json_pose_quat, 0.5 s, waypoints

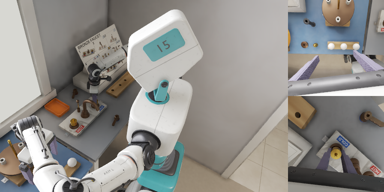R 476 -213 56, 0 0 -100, -40 92 0, 36. L 405 339 231, 0 0 -100, 0 -100 0, 128. Base. Camera -2 649 1087, 14 -71 -69, -94 -32 14
{"right": {"position": [0.476, -0.213, 0.056], "rotation": [0.000, -0.203, 0.979, -0.002], "gripper": 0.036}, "left": {"position": [0.405, 0.339, 0.231], "rotation": [0.000, -1.000, 0.000, 0.000], "gripper": 0.128}, "base": [0.000, 0.000, 0.000]}

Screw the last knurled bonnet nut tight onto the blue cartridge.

{"right": {"position": [0.475, -0.214, 0.056], "rotation": [0.000, 0.328, 0.945, -0.002], "gripper": 0.000}, "left": {"position": [0.404, 0.338, 0.231]}}
